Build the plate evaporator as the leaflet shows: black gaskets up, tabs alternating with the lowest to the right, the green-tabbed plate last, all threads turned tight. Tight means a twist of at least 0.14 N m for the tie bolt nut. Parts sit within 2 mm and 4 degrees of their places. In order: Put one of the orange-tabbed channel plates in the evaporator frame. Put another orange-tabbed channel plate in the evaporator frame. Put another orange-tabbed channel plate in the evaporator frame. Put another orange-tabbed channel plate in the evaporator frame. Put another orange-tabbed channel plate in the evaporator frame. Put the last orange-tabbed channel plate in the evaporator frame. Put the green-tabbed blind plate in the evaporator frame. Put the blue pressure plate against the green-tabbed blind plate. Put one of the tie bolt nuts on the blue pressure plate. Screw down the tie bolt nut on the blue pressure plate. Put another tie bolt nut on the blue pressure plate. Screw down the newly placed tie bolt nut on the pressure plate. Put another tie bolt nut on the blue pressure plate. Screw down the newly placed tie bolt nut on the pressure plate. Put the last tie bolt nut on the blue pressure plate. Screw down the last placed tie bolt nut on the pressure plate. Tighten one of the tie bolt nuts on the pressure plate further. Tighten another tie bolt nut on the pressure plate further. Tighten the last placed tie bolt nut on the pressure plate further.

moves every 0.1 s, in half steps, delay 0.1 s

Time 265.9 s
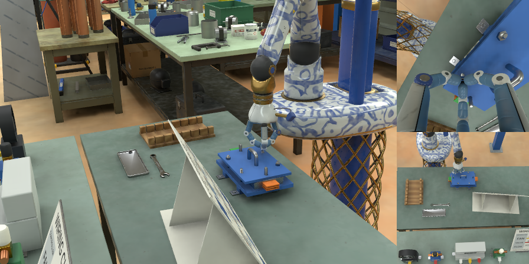C521 R548648604500600500412500453007t500488633i510505633m490506633e581521640

R500510500
R500510500
R500506500
R500500500
hold
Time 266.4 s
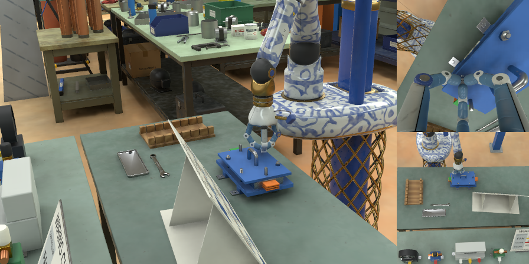C521 R547650604500600500412500453008t500488632i510505633m490506633e582521638

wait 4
R500500500500548500500t500506496i493494494m507496495
R500500500499596499500t500511493i487491489m513492490
R500500500499616499500t500516489i481488482m519489483
R500500500499618499500t500516488i481488481m519488482
R501500499499618499500
